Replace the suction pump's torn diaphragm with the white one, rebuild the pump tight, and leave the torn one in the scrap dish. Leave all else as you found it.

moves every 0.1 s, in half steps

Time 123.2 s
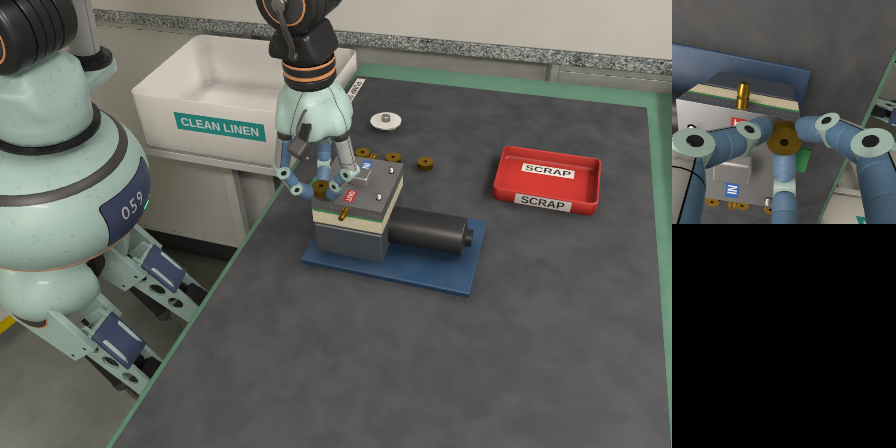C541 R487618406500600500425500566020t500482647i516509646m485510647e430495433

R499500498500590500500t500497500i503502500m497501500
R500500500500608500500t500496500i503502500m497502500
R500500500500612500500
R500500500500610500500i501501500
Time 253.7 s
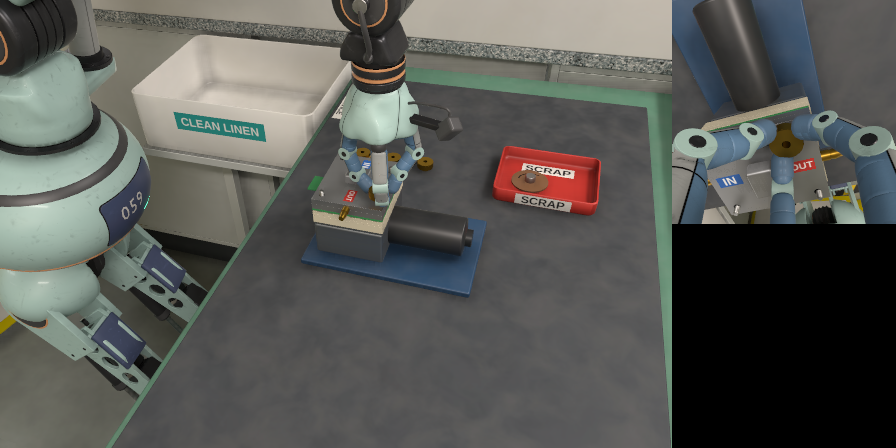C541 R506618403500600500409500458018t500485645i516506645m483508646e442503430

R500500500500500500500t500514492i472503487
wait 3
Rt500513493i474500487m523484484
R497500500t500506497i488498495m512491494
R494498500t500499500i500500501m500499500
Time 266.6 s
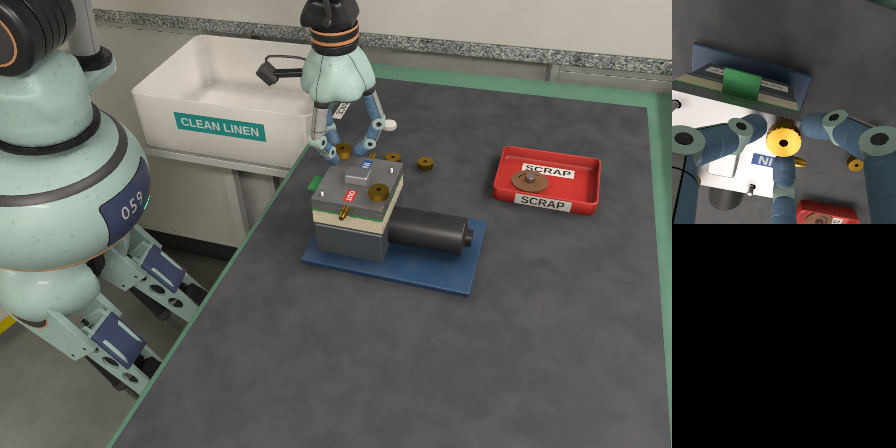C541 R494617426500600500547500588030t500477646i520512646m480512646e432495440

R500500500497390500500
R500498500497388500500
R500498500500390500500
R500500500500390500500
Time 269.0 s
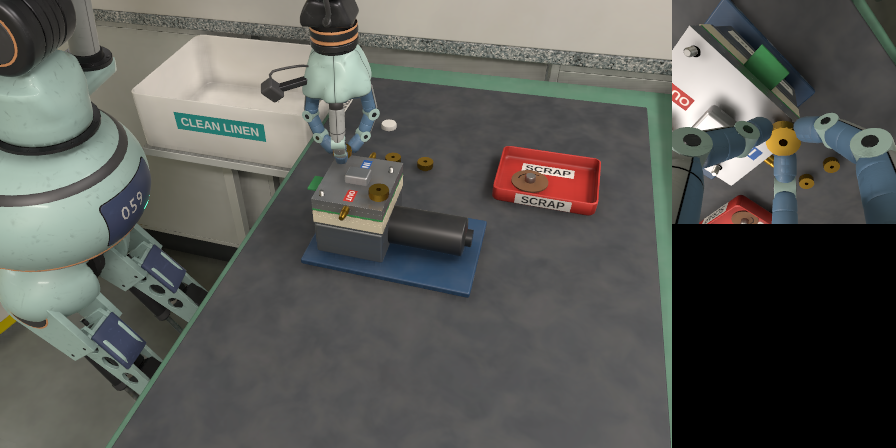C541 R494617426501600500516500599019t500482646i515508646m486510646e432495440

R500498500501610502500
R500498500501612502500
R500498500500612500500i482491490
R499498498500612500500
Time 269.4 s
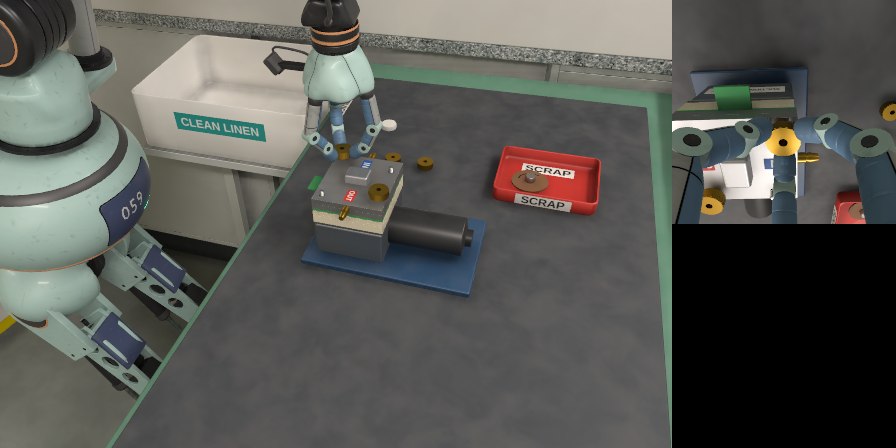C541 R494617426500600500584500554019t500482646i515508646m485509646e433495440

R499498498502610499500
R500498500502610499500
R500498500500610500500
R500498500500610500500
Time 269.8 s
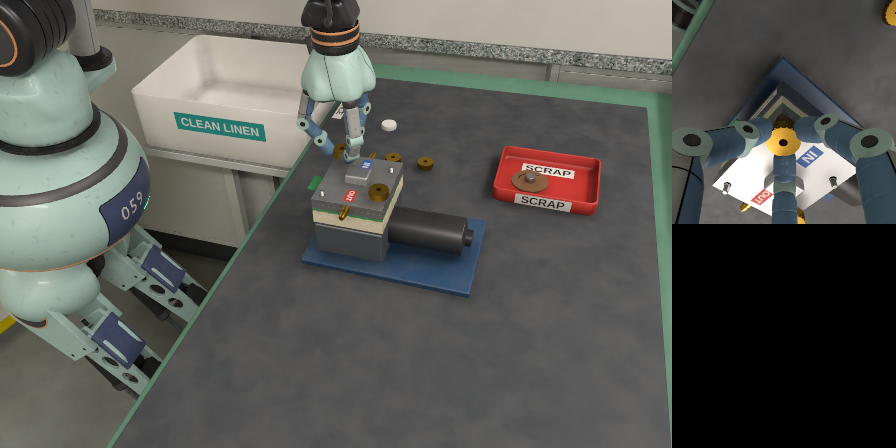C541 R494617426500600500597500474019t500482646i515508646m485509646e433495440

R500498500502610499500
R500498500502610499500
R500498500500610500500
R498500501500610500500
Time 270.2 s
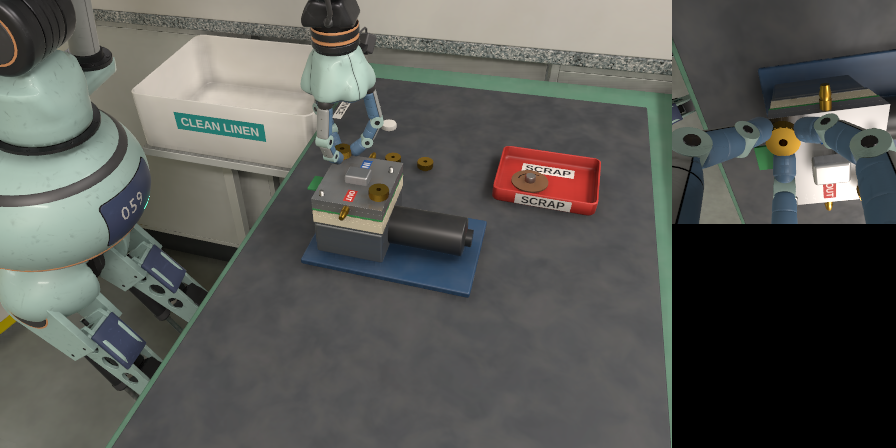C541 R494618426500600500545500411019t500482646i515508646m485509646e433495440

R498500501502608499500
R500498500502610499500
R500498500501610502500
R500498500500610500500
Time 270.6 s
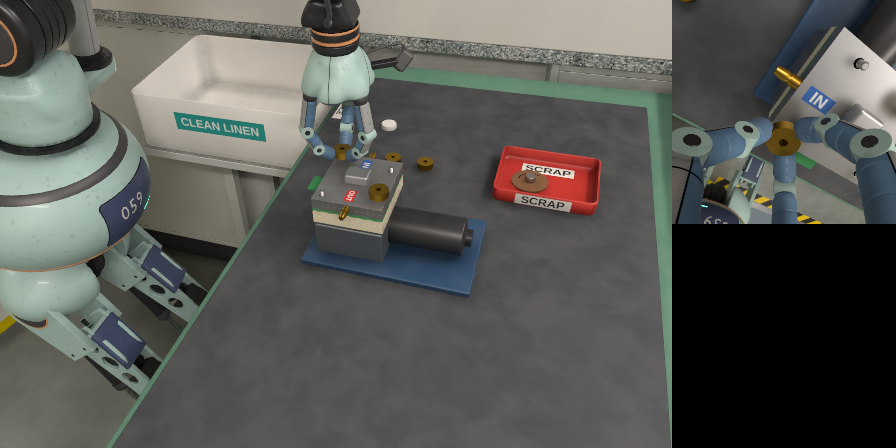C541 R494618426500600500465500406019t500482646i515508646m485509646e433495440

R500498500500610500500
R498498501502610499500
R500498500500610500500
R501498502500610500500m518486488
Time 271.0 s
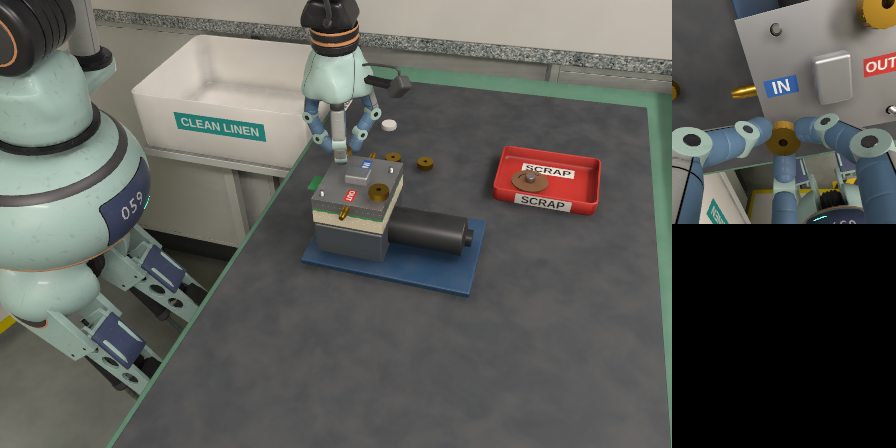C541 R494618426500600500412500453019t500482646i515508646m485509646e433495440

R501498502500602500500
R500498500500564500500
hold
hold
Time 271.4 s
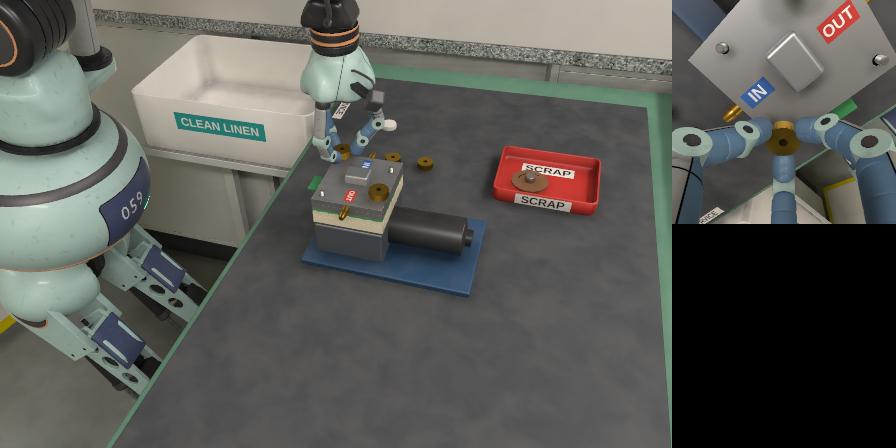C541 R494618426500600500400500501019t500482646i515508646m485509646e433495440

hold
R501498502500498500500t500507497i491495496m510493495
R501498502500488500500t500501500i500499500m501500500
R500498500500450500500t500498500i502501500m498501500
R500500500500412500500t500497500i503501500m497501500
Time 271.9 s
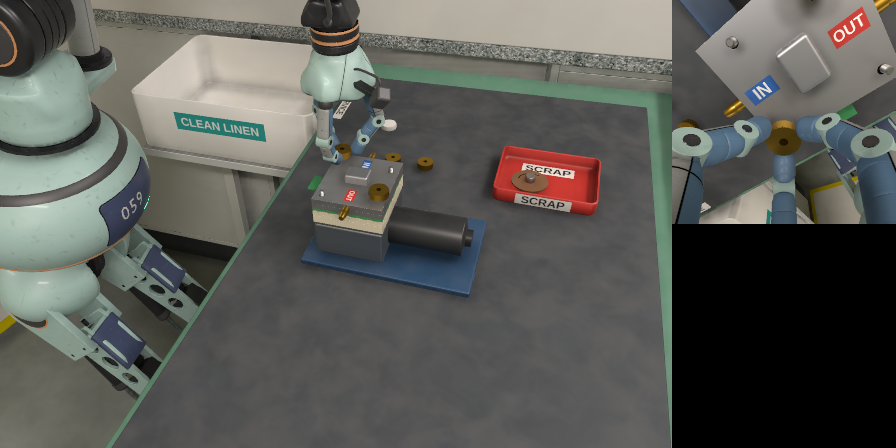C541 R494617426500600500401500484022t500481646i516510646m483510647e433495440

R500500500500396500500m498501499
R500500500500390500500t500498500
R500500500500388500500t500499500i501501500m498502500
R500500500500390500500i501501500
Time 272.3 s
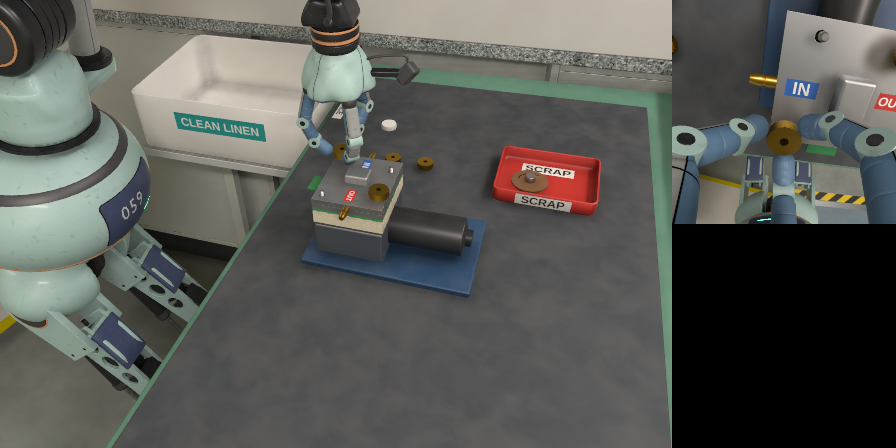C541 R494617426500600500444500417027t500478646i518510646m481511646e433495440

R500500500500390500500t500499500i502501500
R500500500500390500500
R500500500500390500500i501501500
R500500500500392500500
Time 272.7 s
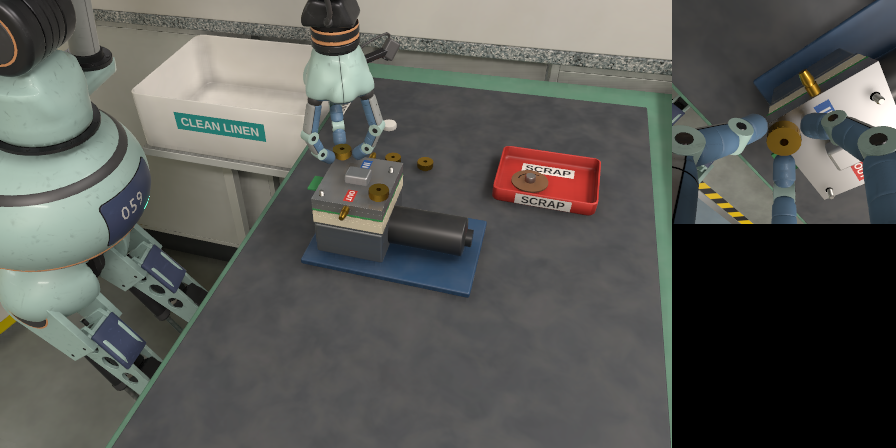C541 R494617426500600500524500403030t500477646i520511646m480512646e433495440

R500500500500390500500
R500500500500390500500
R500500500500392500500
R500500500500390500500
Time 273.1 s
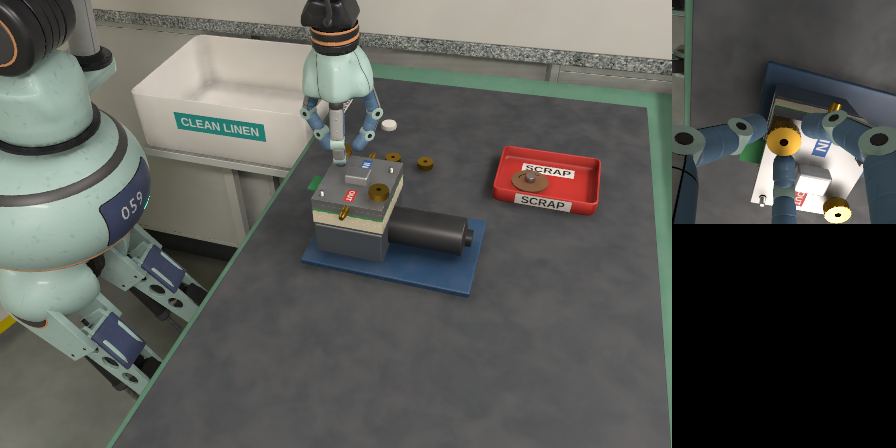C541 R494617426500600500582500443030t500477646i520512646m480512646e433495440

R500500500500390500500
R500500500499390498500
R500500500499390498500
R500500500498392501500
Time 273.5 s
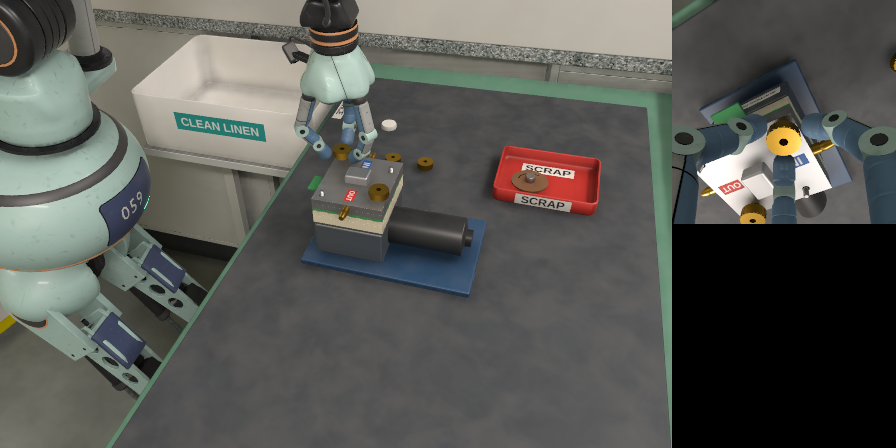C541 R494617426501600500594499533030t500477646i520512646m480512646e432495440

R500500500498390501500
R500500500500390500500
R500500500500390500500
R500500500500392500500
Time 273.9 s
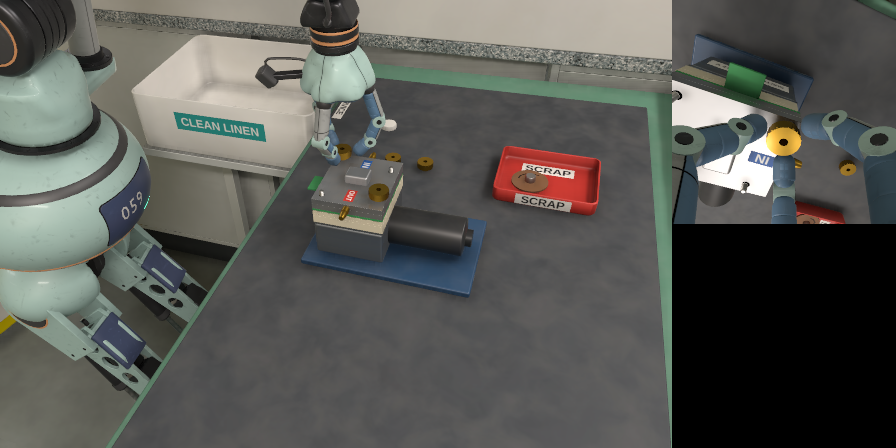C541 R494617426500600500539500592030t500477646i520512646m480512646e432495440

R500500500499390498500
R500500500499390498500
R500500500498390501500
R500500500498390501500
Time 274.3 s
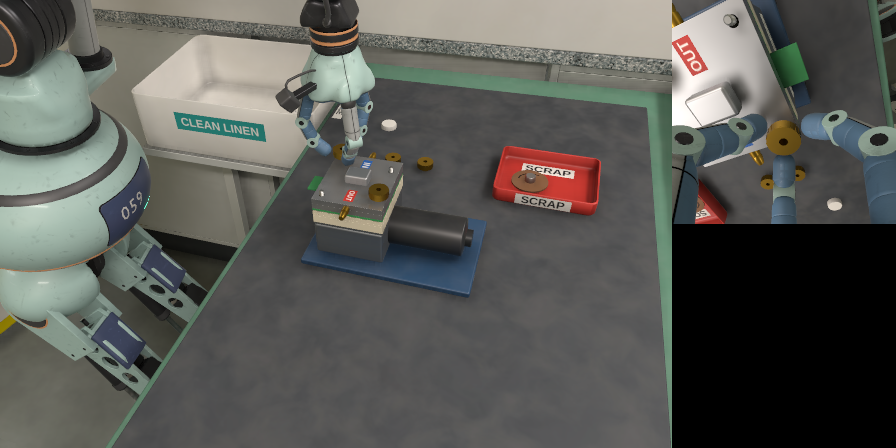C541 R494617426500600500458500591030t500477646i520512646m480512646e433495440

R500500500500390500500
R500500500500396500500
R500500500499436498500
R500500500499478498500
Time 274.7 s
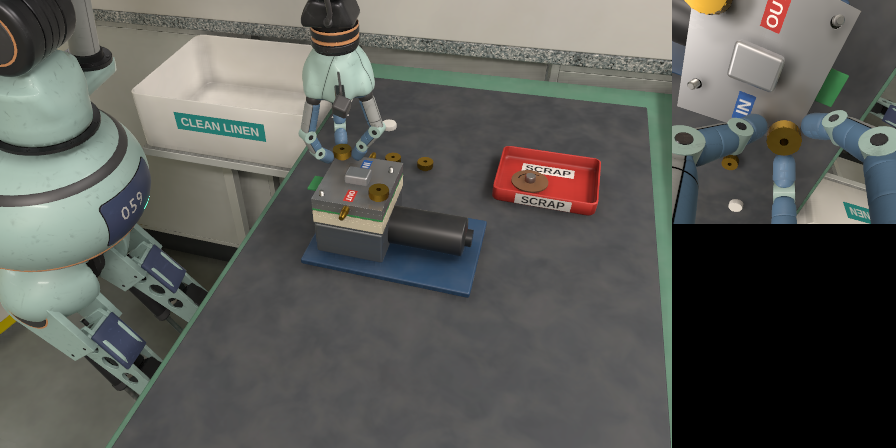C541 R494617426500600500411500546030t500477646i520512646m480512646e432495440

R500500500500496500500
hold
hold
R500500500500502500500t500504500i496498500m504498500
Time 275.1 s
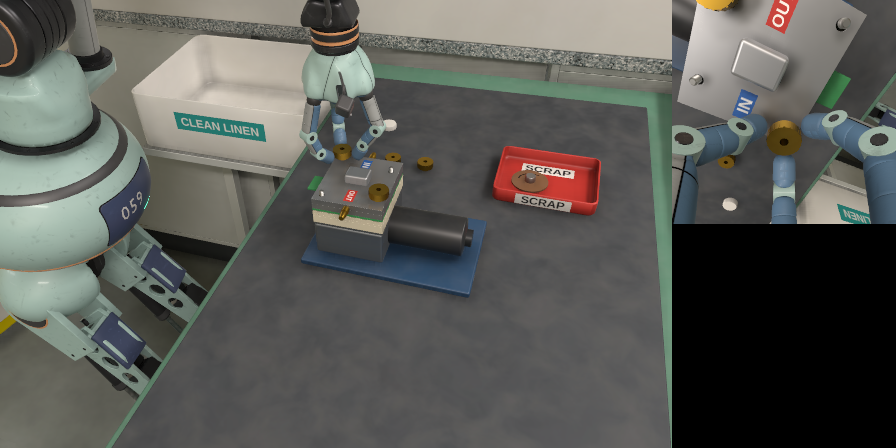C541 R494617426500600500409500542030t500477646i520512646m480512646e432495440

R500500500500504500500
R500500500500504500500t500504501i496498500m504497500
R500500500500512500500t500504501i496498500m504497500
R500500500500550500500t500499500i500499500m500499500
